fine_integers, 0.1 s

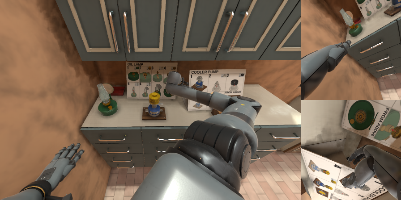R 263 -743 146, -74 -56 -37, 67 -57 -47, 57, tips 17 10 123, 27 83 125, 6 84 125, -13 40 66. L 415 34 103, 12 -6 -99, -82 56 -13, 29, tips 58 -103 74, 34 -145 95, 6 -153 102, -22 -144 97. Base. Head -52 41. Camera 102 -66 591, 47 -59 -66, -78 -62 0
26337,-74255,14619,21143,14215,-17252,5715,1659,988,12338,2688,8334,12458,560,8372,12465,-1308,3988,6627,41540,3357,10280,-14351,27069,-1711,2908,5785,-10316,7427,3356,-14463,9454,560,-15285,10183,-2189,-14441,9712,0,0,0,-8998,7218

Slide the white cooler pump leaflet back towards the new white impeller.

26533,-73904,14479,21286,14249,-17105,5697,1650,1017,12338,2710,8354,12459,560,8412,12469,-1329,3994,6597,41543,3359,10279,-14351,27069,-1712,2901,5799,-10360,7448,3336,-14410,9548,560,-15223,10230,-2196,-14408,9643,-1,-2,-3,-8998,7218
